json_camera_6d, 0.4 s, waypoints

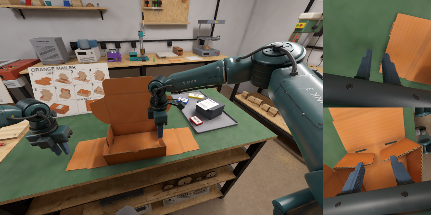R -10 99 533, -1 83 56, 15 55 -82, 51. L -400 178 489, -3 82 57, 98 -8 17, 20. Base. Camera 472, 0 -82 -57
{"right": {"position": [-0.010, 0.099, 0.533], "rotation": [0.989, -0.079, 0.128, 0.150, 0.550, -0.822], "gripper": 0.051}, "left": {"position": [-0.400, 0.178, 0.489], "rotation": [-0.185, -0.569, 0.801, 0.982, -0.081, 0.170], "gripper": 0.020}, "base": [0.000, 0.000, 0.000]}

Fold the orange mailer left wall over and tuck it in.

{"right": {"position": [-0.007, 0.114, 0.543], "rotation": [0.988, -0.091, 0.123, 0.153, 0.534, -0.832], "gripper": 0.054}, "left": {"position": [-0.399, 0.181, 0.495], "rotation": [-0.186, -0.567, 0.802, 0.982, -0.078, 0.172], "gripper": 0.000}, "base": [0.000, 0.000, 0.000]}
